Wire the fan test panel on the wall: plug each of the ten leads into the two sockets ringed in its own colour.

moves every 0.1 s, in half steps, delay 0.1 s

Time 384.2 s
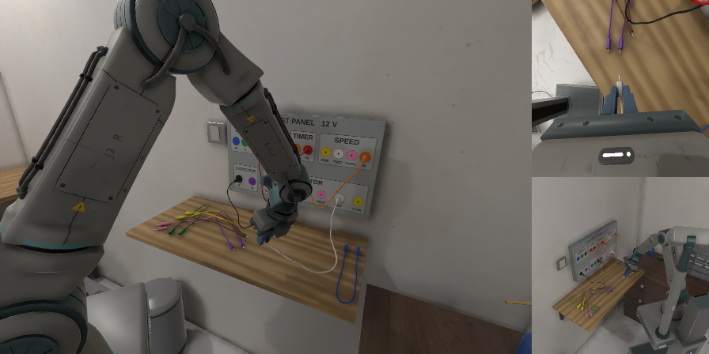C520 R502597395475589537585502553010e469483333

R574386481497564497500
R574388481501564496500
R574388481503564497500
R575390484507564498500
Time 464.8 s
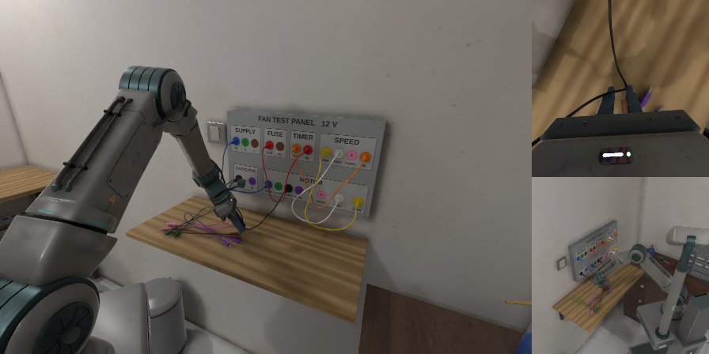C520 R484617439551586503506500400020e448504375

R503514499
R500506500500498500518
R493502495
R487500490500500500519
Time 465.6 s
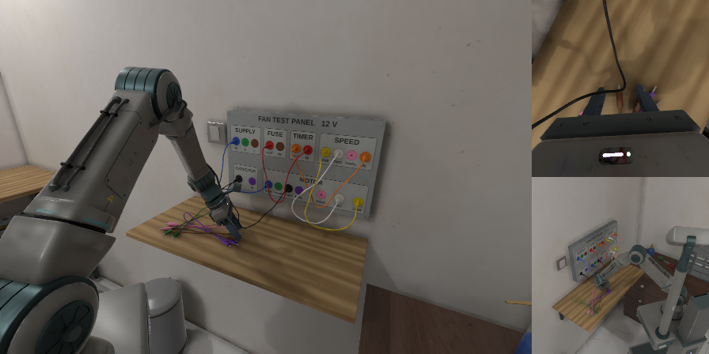C520 R481620437551586503506500400056e445504376

R489482500
R486468503500500500470
R481464504
R481472504
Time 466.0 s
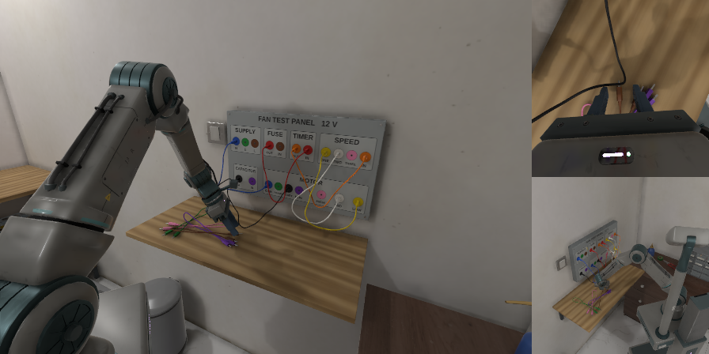C520 R478615437551586503506500400030e444502375

R489486502
hold
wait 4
R500502500
R502508501
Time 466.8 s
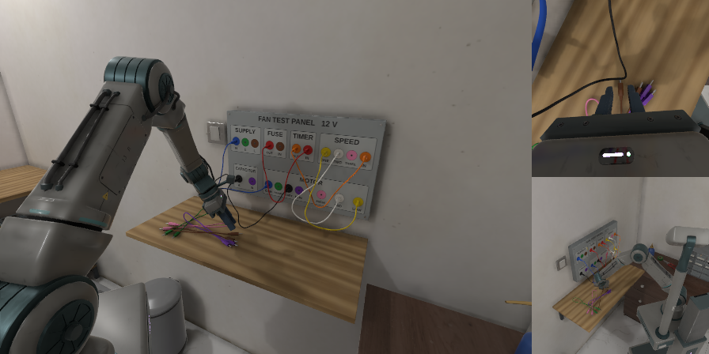C520 R476613437551586503506500400026e443501373

R503518499500498500500
R503526499e505512510
R501530498e504516512
R500530500e501516513
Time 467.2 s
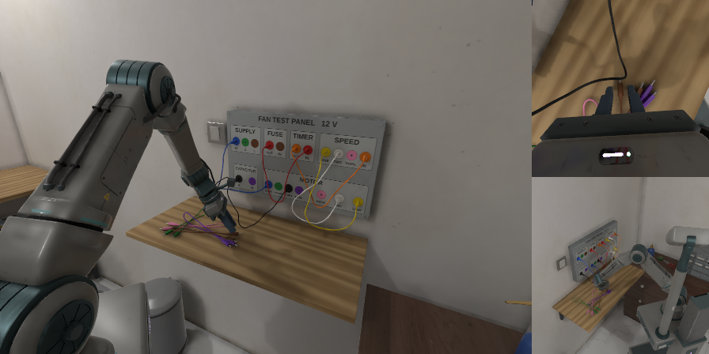C520 R476616437551586504507500400026e443502375

R500522500e498512510
R500512500e500506506
Re501502503
hold
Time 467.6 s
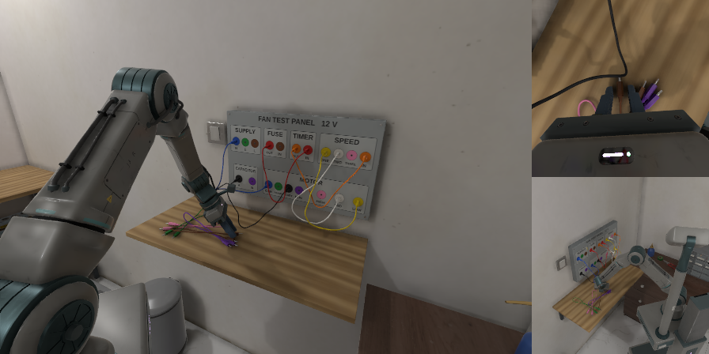C520 R477621437551586504507500400026e443505377

hold
R500502500500500500474
hold
hold
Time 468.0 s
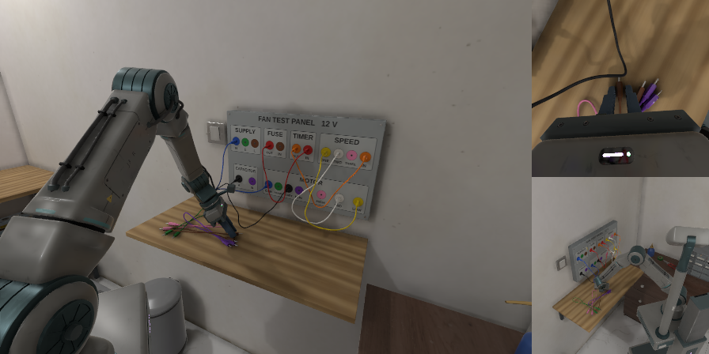C520 R476621437551586503507500400011e443505377

hold
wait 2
R500490500
R498478495
R490462475
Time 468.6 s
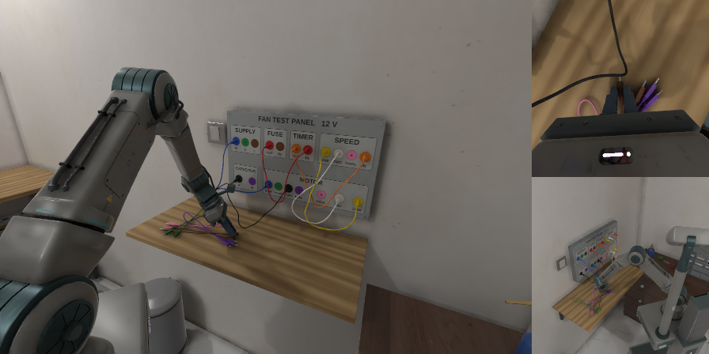C520 R476620437551586504507500400010e443504377

R478452453
R464454432500498500500
R457460423500494500500
R455456433499488502500
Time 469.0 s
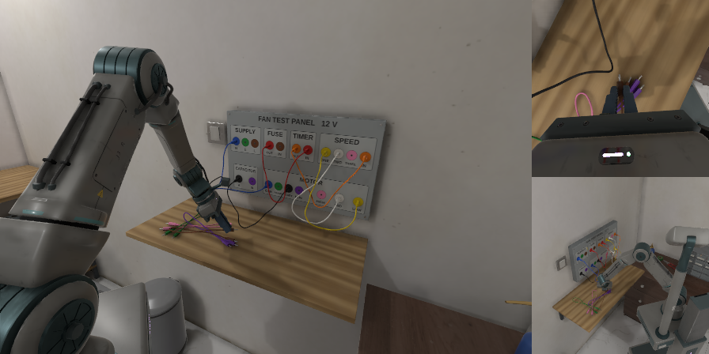C520 R472612429551586505508501400010e441495368

R455442457499482502500
R462418494499476504500
R468400528500472504500
R470382549501468503500
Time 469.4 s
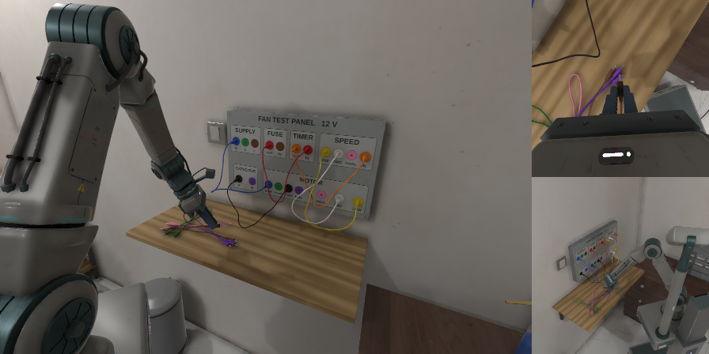C520 R463600420549587511520501402010e437485354

R470374555502466501500
R467368558502466501500
R467368558504466501500
R467368558504466500500
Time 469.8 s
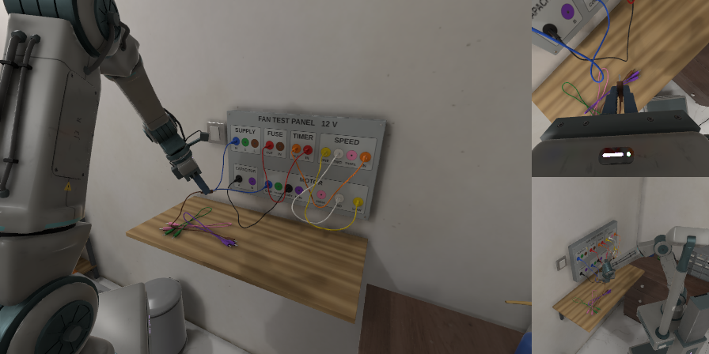C520 R456574431544587522543502410010e437479342

R467368556505466498500
R467368556503466497500
R467370556503466497500
R467370556506468496500
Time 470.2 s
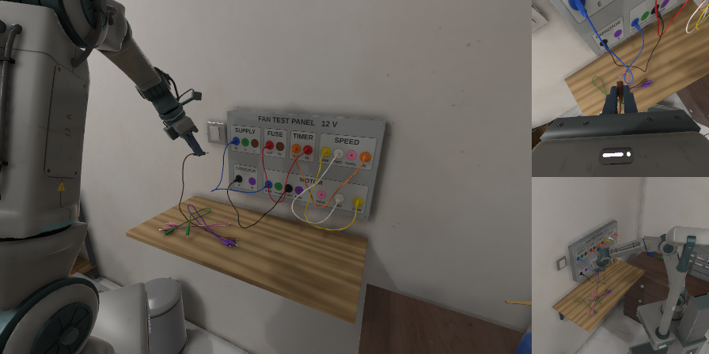C520 R450547442537586534563504422010e437477337

R467370556507468494500
R466370555507466494500
R467370556507466494500
R469376552507468492500
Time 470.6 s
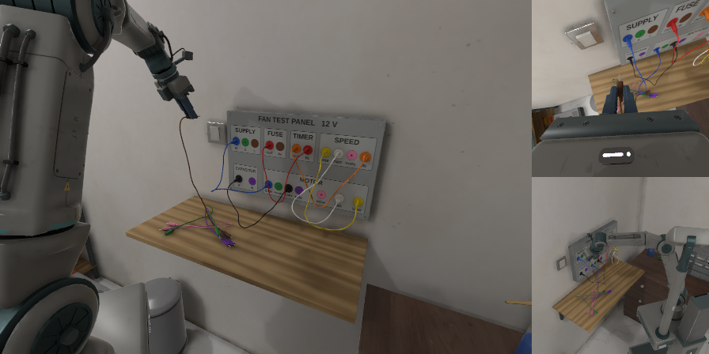C520 R443519454531584545580503440010e437478341

R470386549509470493500
R476406540509474493500
R481426531507478494500
R488452521504484495500
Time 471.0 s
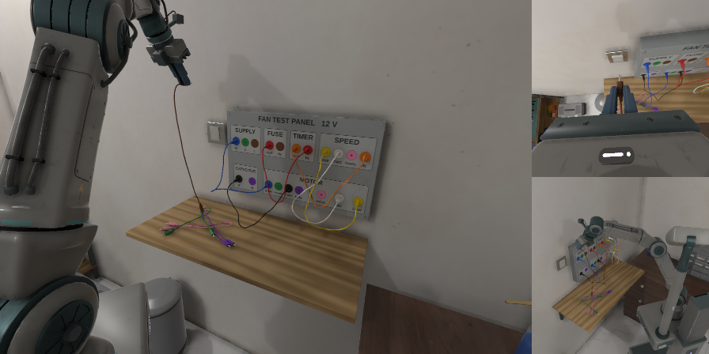C520 R437496464524580555591502458010e436483352

R492472514503490497500
R498488506
R499494502
hold
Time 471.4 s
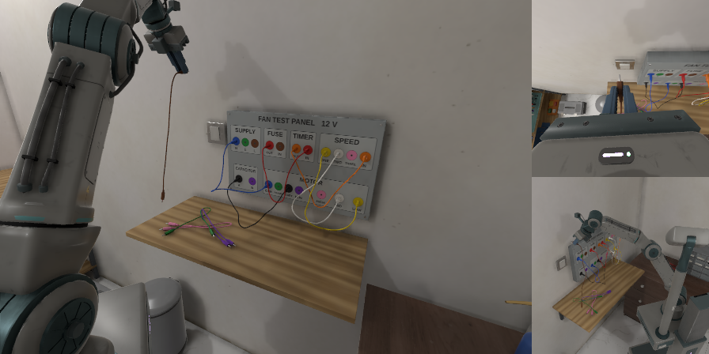C520 R435489467521578559594500466010e435487358

hold
hold
R501500498
hold
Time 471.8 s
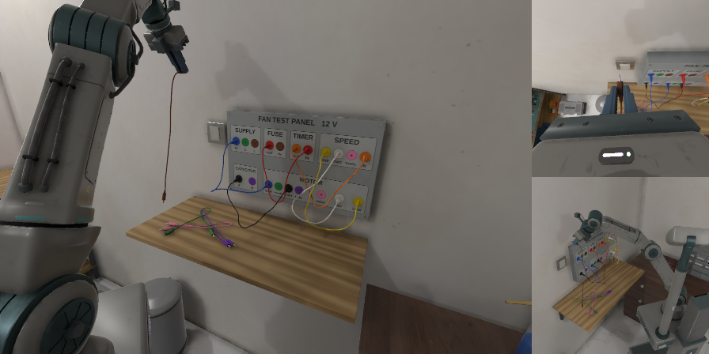C520 R435488467521578559594500466010e434487358

hold
hold
hold
hold
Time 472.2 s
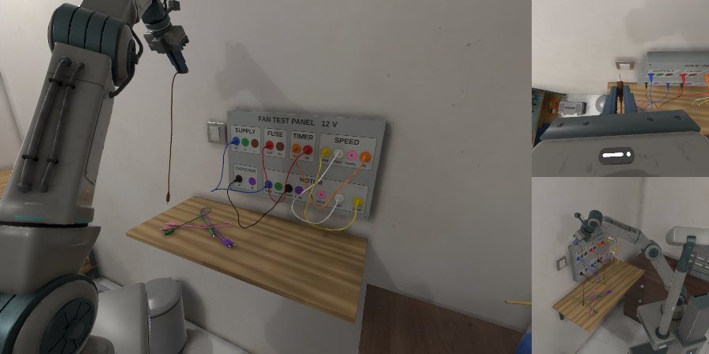C520 R435489467521578559594500466010e435487358

hold
hold
hold
hold
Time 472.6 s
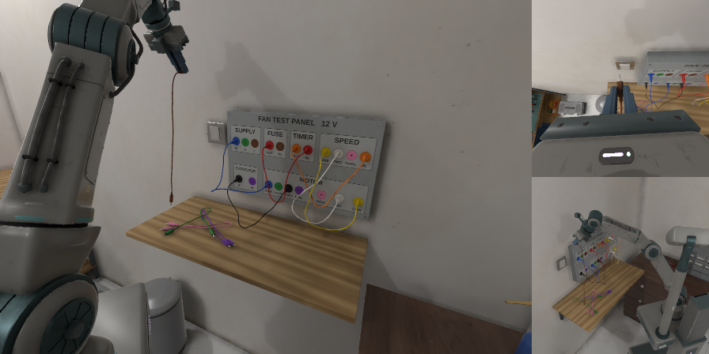C520 R435489467521578559594500466010e435487358

hold
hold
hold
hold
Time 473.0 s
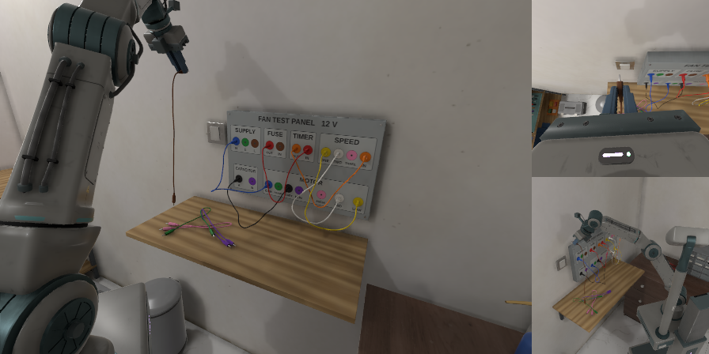C520 R435489467521578559594500466010e435487358

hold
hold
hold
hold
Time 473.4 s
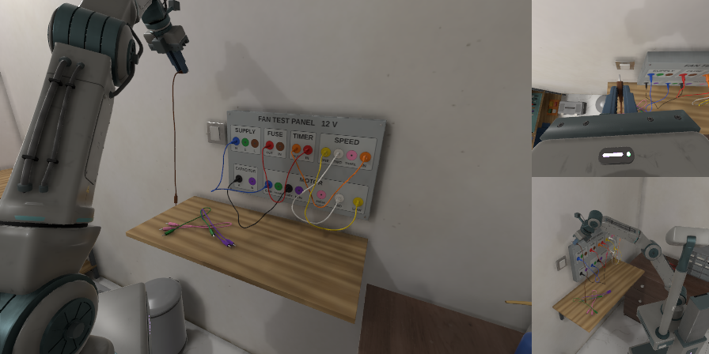C520 R435489467521578559594500466010e435487358

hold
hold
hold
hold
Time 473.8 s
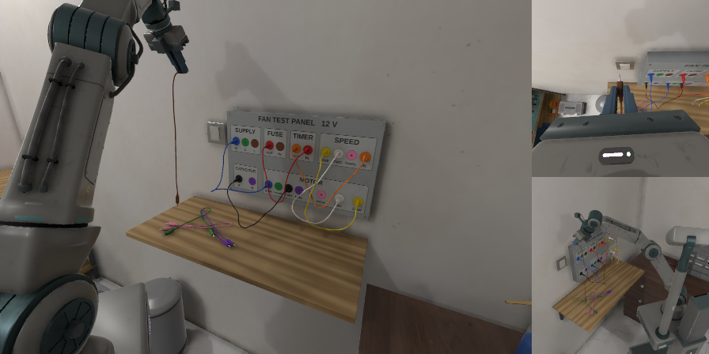C520 R435489467521578559594500466010e435487358

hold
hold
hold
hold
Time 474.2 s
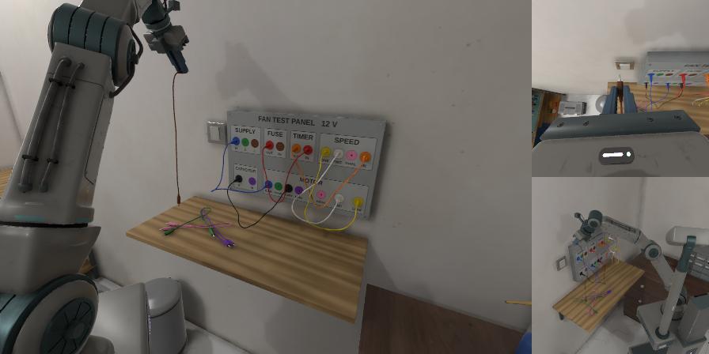C520 R435489467521578559594500466010e435487358

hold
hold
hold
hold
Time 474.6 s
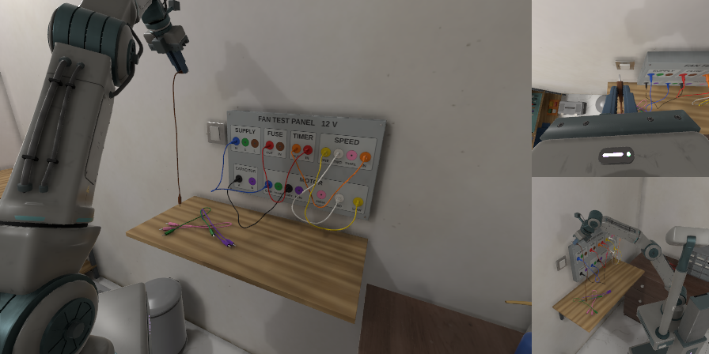C520 R435489467521578559594500466010e435487358

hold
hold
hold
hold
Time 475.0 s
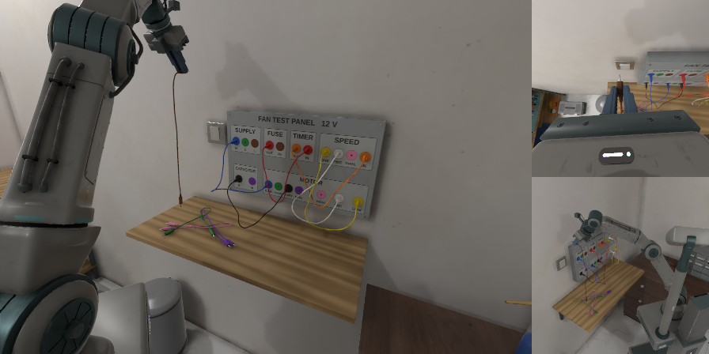C520 R435489467521578559594500466010e435487358

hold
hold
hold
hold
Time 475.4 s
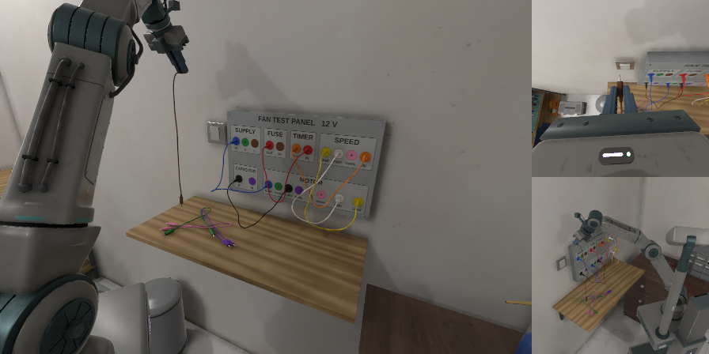C520 R435489467521578559594500466010e435487358

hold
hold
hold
R504500495
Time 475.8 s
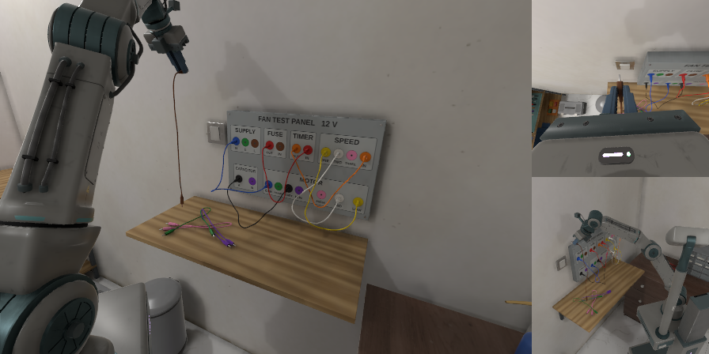C520 R435489467521578559594500466010e435487358

R510502487
R528504468498502499500
R549508451496502500500
R577510434495502502500
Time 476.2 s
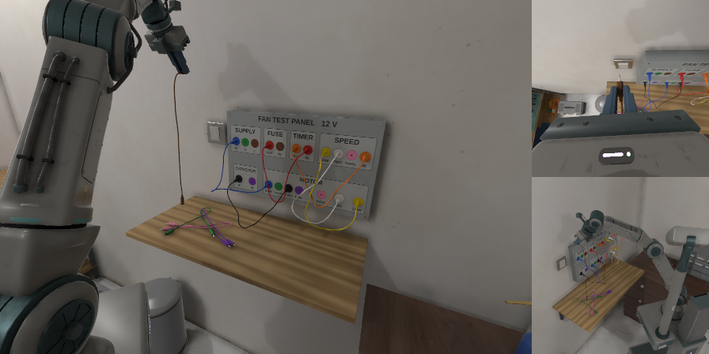C520 R437489465522578558594500465010e436484353

R599516423495504502500
R612518417495504502500
R616518418495504502500
R621518427493504502500
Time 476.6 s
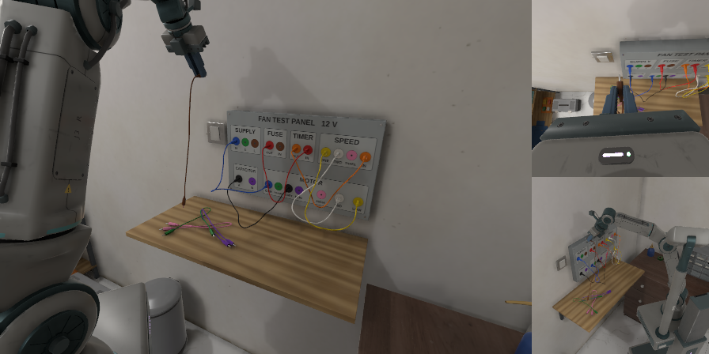C520 R456492449522580555593500463010e442476335

R624520435493504502500
R628520442493504502500
R632520448495506502500
R630518454495506502500
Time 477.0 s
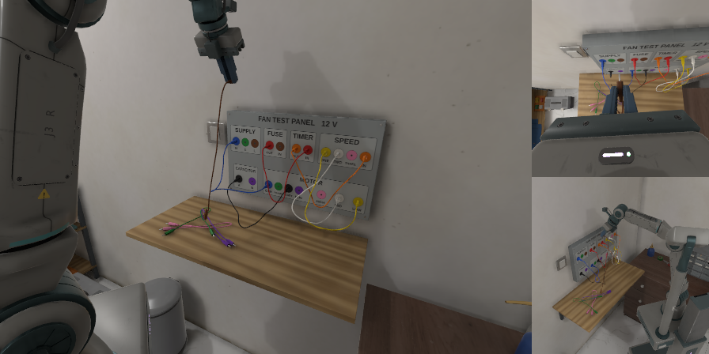C520 R481497435522583551592500461010e444474325

R625518461495504502500
R607518473494504500500
R584516483496504500500
R550516492
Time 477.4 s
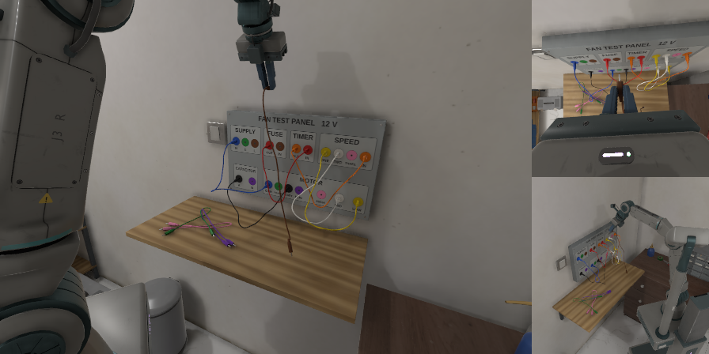C520 R506500426522585547591500458010e451475326

R525518497
R509518499498500499500
R502518501
R499518502
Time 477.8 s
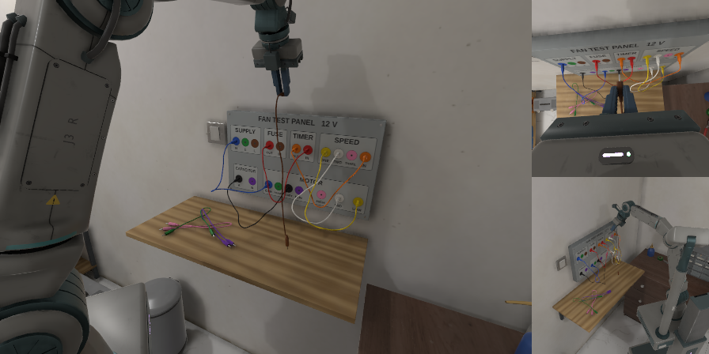C520 R513504425522586546590500457010e455476327

R498516499
R498516499
R500518500
R500518500
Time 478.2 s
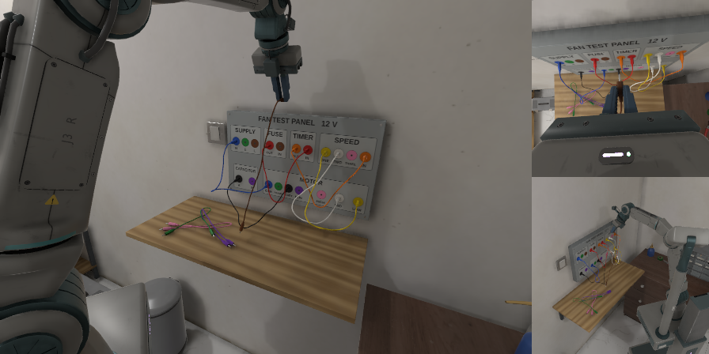C520 R513508425522586546590500457010e454476327

R500518500
R498518499
R500520500
R500524500
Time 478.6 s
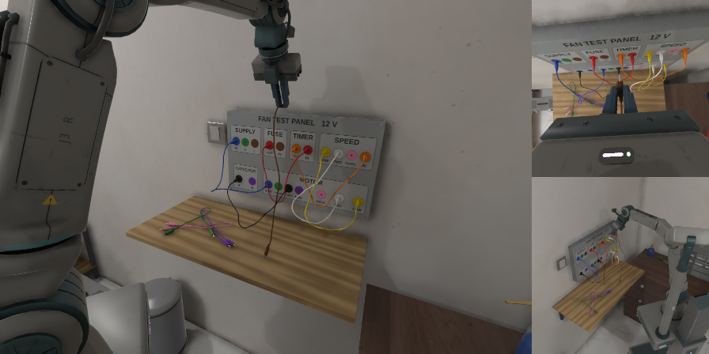C520 R513512426522586546590500457010e454476326

R495532502
R474546511
R452558520
R431568529
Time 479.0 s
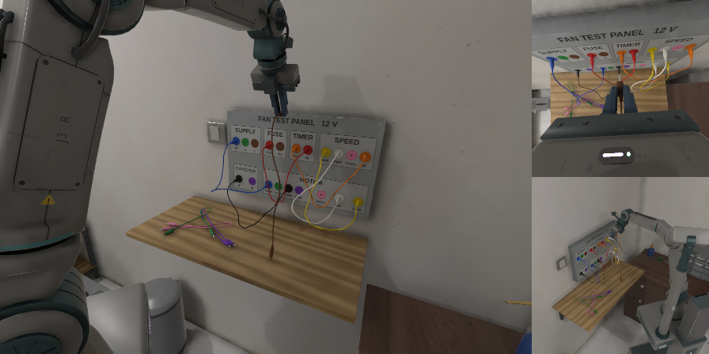C520 R511519426522586546590500457010e453475326

R418572535
R413574537
R413574541
R425572561
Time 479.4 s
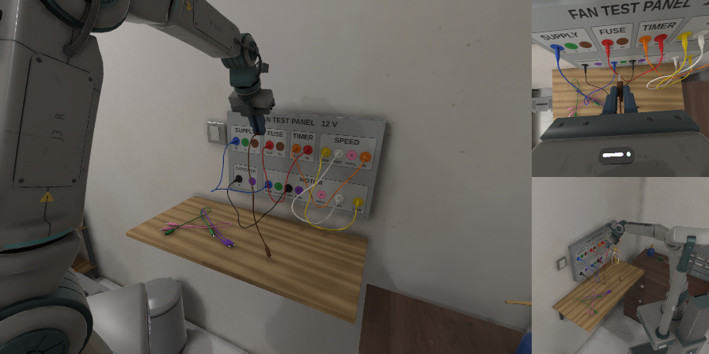C520 R496533433522586546590499457010e448475326

R442568583
R471552596
R499532592
R513512567
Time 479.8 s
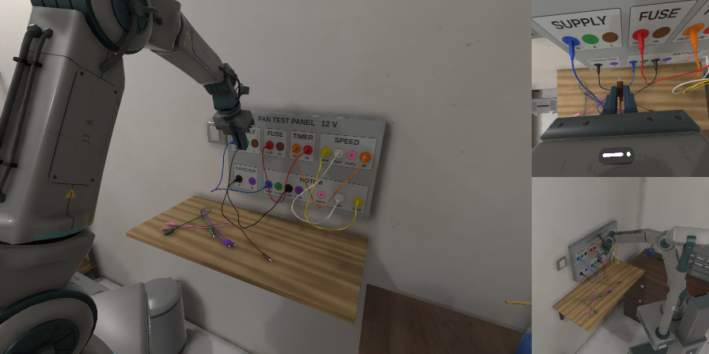C520 R484547449522586545590499457010e451479339

R514504540502500501500
R507498516e515512512
hold
R503498499
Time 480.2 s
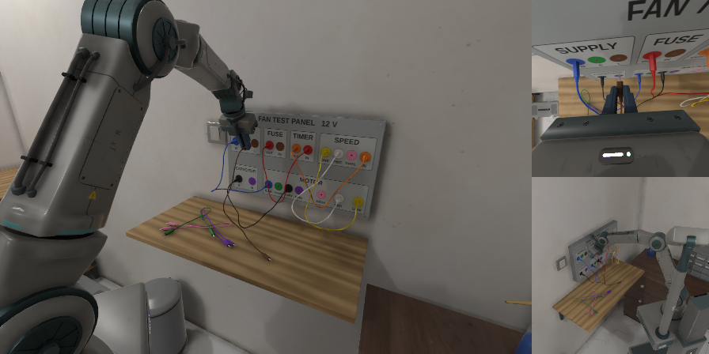C520 R486549459522586546590500457010e455484348

hold
R500500500
hold
R500500500
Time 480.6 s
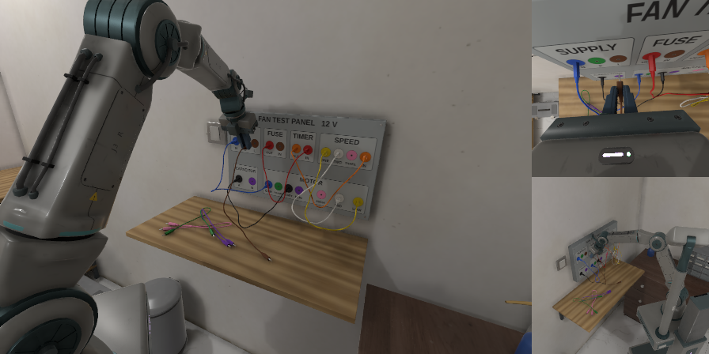C520 R486549459522586546590500457010e456485348

R501498503
R504496506
R508494514497500501500
R510494519
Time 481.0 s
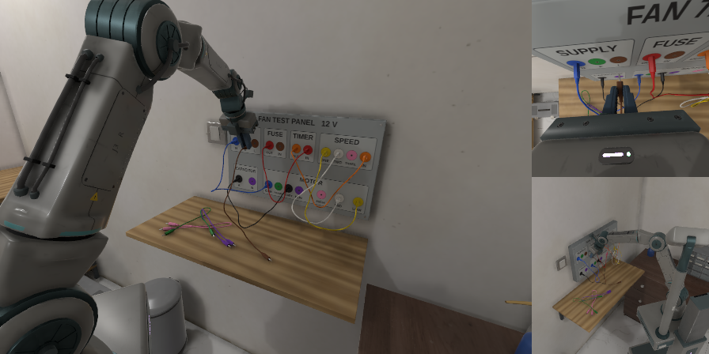C520 R487548460522586546590500457010e456485348

R511498521
R511500521
R511498521
R511500521
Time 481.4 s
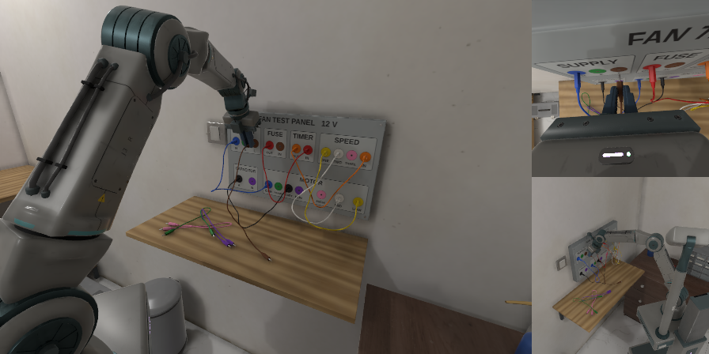C520 R489548464521587545590500457010e458488353

R510500519
R511500521
R512500524
R513500527
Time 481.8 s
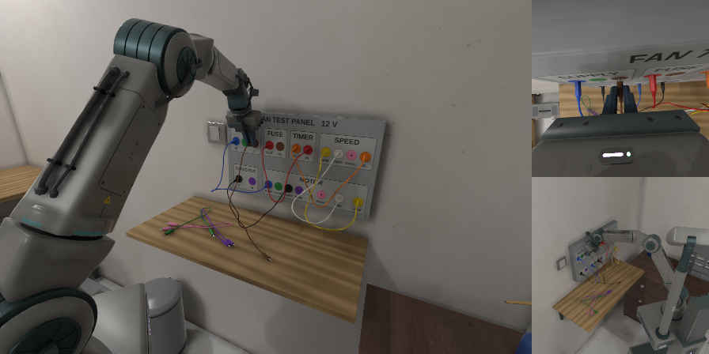C520 R490547467521587544590500457010e459491357

R514502529
R512500524
hold
R509500521
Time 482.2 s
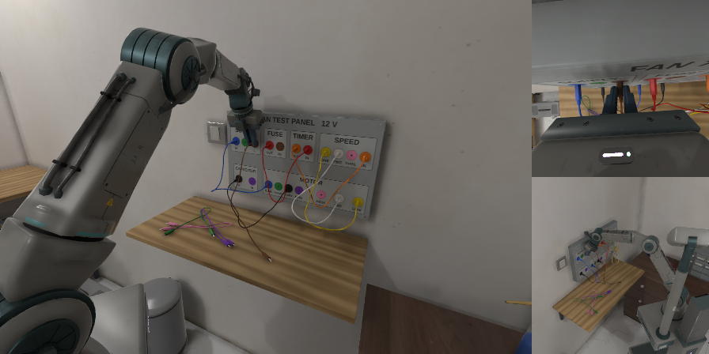C520 R491547469521588542590499457010e460494359

R506500513
R504500506
R502500501
R501500498505500498500
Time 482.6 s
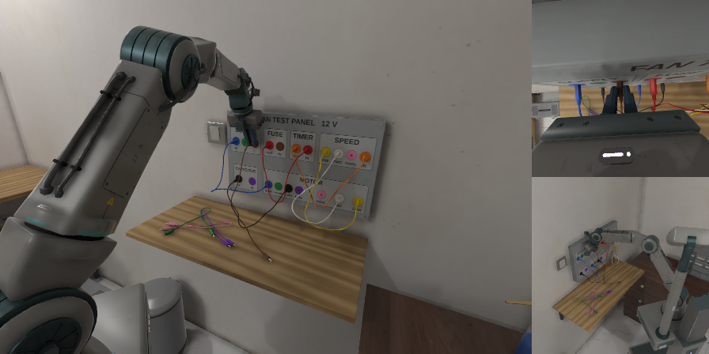C520 R491548469521588543590500457010e460492358

R499500497
hold
hold
hold
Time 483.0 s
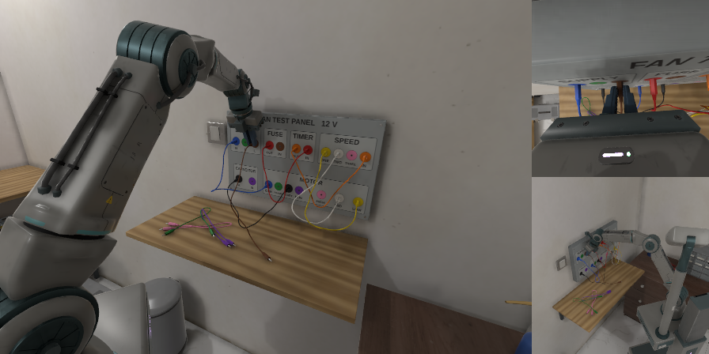C520 R491548469522587545590500457010e459491357

hold
hold
hold
R499500497500500500516
hold
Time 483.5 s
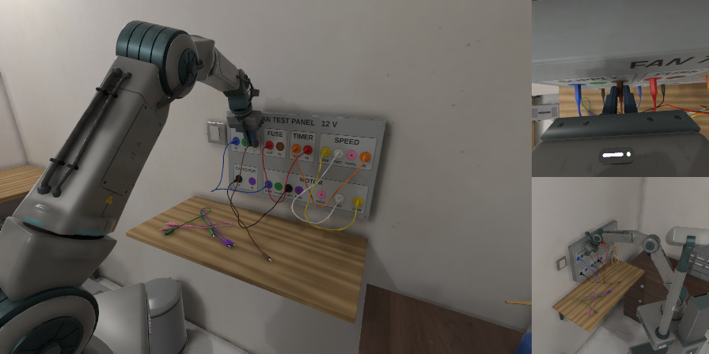C520 R491548469522587545590500457011e459491356

R501498498
hold
R499498497
R494494489
R487486473
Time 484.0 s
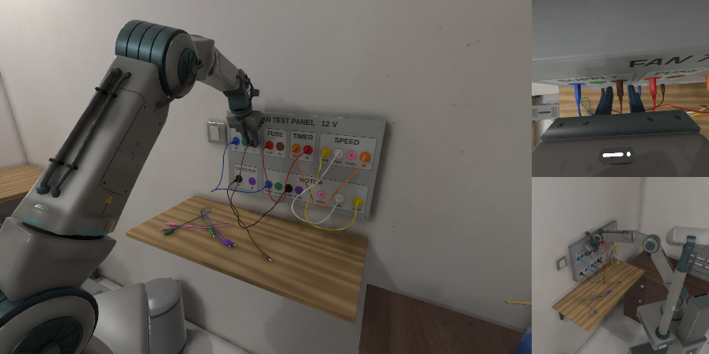C520 R491548468522587545590500457026e459491356

R473480442
R459478411
R448482390
R445490382499502502500
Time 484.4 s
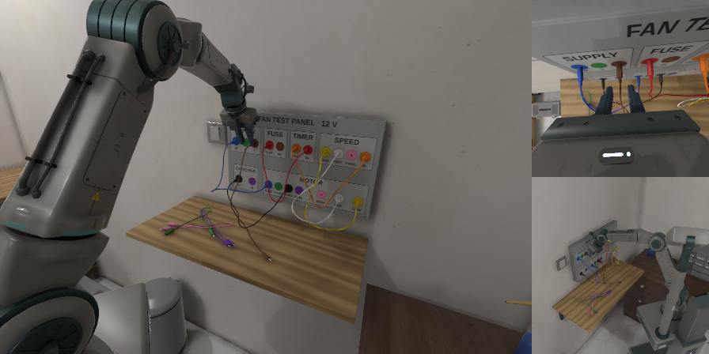C520 R485544457522586545590500457026e455483346

R448502381497506501500
R456516382496514505500
R475540387492532510500
R500568401489550513506
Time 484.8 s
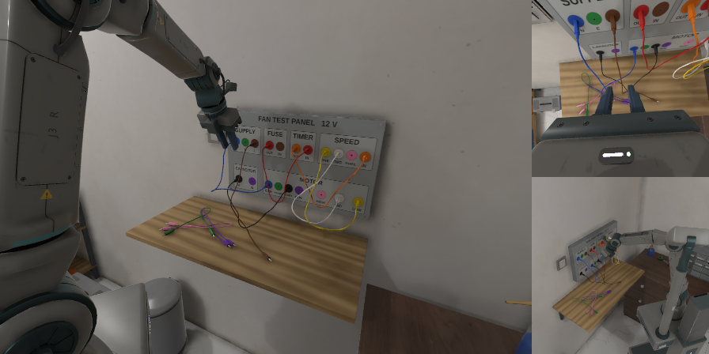C520 R475544433523587544588501453026e442473324

R525596424487566512500
R544612442487574510500
R554618450488578508500
R555618453490578505500
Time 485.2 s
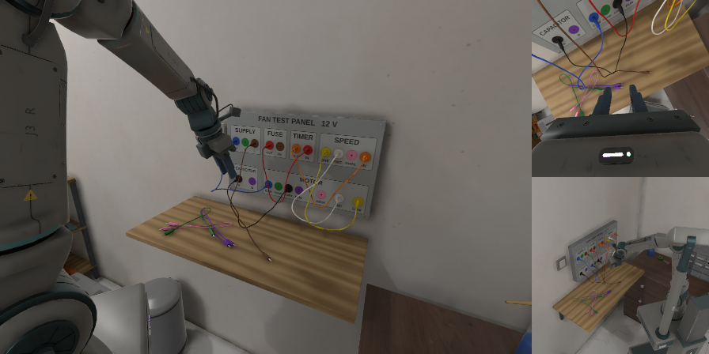C520 R478562416531592526560502420032e441473323

R553616452492578499500
R551616451494580493500
R551616451495580490500
R548612454497576486500
